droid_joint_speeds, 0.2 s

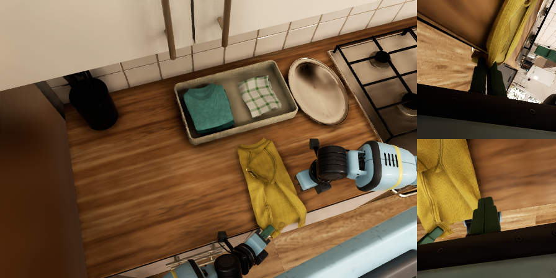R joints 137 29 -96 97 104 -89 65, 516 -112 988, 3 0 -100, 5 -100 0, 0. L joints 117 52 -104 136 -145 27 -40, 431 35 922, 38 -79 -49, 22 -43 87, 5. Torso joints 369. Base. Camera 330 266 1944, 40 -13 -91, -29 -96 1

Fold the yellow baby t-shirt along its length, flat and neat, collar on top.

[-0.01, 0.01, 0.03, 0.33, 0.12, -0.04, 0.55, 0.96, 0.00, 0.01, 0.00, 0.00, 0.00, -0.01, 0.00, 0.98, 0.000, 0.000, 0.000, 0.00]
